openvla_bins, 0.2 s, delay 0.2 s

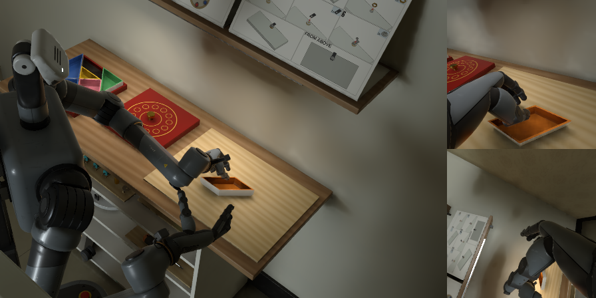R -43 127 1292, 13 -77 62, 91 35 24, 96, tips 17 -13 122, 29 106 123, 6 107 125, -18 107 121. L 7 77 1843, 45 61 65, 9 69 -72, 20, tips 17 -29 123, 25 -65 125, 6 -65 125, -13 -40 66. Base. Camera 1399, 12 -71 -69

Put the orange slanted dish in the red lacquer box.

128 128 128 128 128 128 255 128 128 128 128 128 128 128 128 128 128 128 128 127 134 134 128 128 128 52 128 128 128 128 128 128 128 128 128 128 128 128 128 128 128
